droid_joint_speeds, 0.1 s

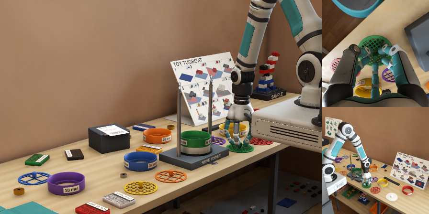R joints 18 29 132 0 19 -18, 415 -117 28, 0 0 -100, 100 -2 0, 34, tips 0 -24 147, 24 -8 147, 15 20 147, -15 21 147, -23 -8 147. Torso joints 653. Base. Camera -638 1494 646, 65 -72 -25, -74 -67 0

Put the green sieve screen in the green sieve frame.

[0.00, 0.02, -0.02, 0.00, 0.00, 0.00, 0.85, 0.000, 0.015, 0.000, -0.013, 0.005, 0.000, -0.018, -0.015, 0.001, 0.008, -0.012, 0.000, 0.018, 0.003, 0.000, 0.000, 0.000, 0.000, 0.00]
